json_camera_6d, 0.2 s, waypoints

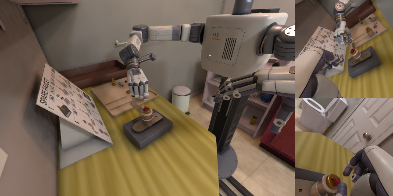R -13 11 561, 14 95 26, 25 23 -94, 5, tips 18 32 106, 18 61 108, 6 44 75, -10 41 66, -21 39 59. L 221 27 298, -17 69 70, 69 59 -42, 96, tips 15 12 123, 21 -106 124, 4 -106 125, -13 -107 122, -28 -104 102. Base. Camera 1314, -6 -84 -54
{"right": {"position": [-0.013, 0.011, 0.561], "rotation": [0.959, -0.194, 0.206, 0.248, 0.225, -0.942], "gripper": 0.005, "thumb": [0.018, 0.032, 0.106], "index": [0.018, 0.061, 0.108], "middle": [0.006, 0.044, 0.075], "ring": [-0.010, 0.041, 0.066], "little": [-0.021, 0.039, 0.059]}, "left": {"position": [0.221, 0.027, 0.298], "rotation": [0.700, -0.417, 0.579, 0.694, 0.587, -0.416], "gripper": 0.096, "thumb": [0.015, 0.012, 0.123], "index": [0.021, -0.106, 0.124], "middle": [0.004, -0.106, 0.125], "ring": [-0.013, -0.107, 0.122], "little": [-0.028, -0.104, 0.102]}, "base": [0.000, 0.000, 0.000]}

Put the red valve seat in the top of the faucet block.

{"right": {"position": [-0.012, 0.020, 0.552], "rotation": [0.990, -0.119, 0.081, 0.106, 0.222, -0.969], "gripper": 0.005, "thumb": [0.018, 0.032, 0.106], "index": [0.018, 0.061, 0.108], "middle": [0.006, 0.044, 0.075], "ring": [-0.010, 0.041, 0.065], "little": [-0.020, 0.039, 0.059]}, "left": {"position": [0.221, 0.027, 0.298], "rotation": [0.700, -0.418, 0.579, 0.694, 0.587, -0.416], "gripper": 0.096, "thumb": [0.015, 0.012, 0.123], "index": [0.021, -0.106, 0.124], "middle": [0.004, -0.106, 0.125], "ring": [-0.013, -0.107, 0.122], "little": [-0.028, -0.104, 0.102]}, "base": [0.000, 0.000, 0.000]}
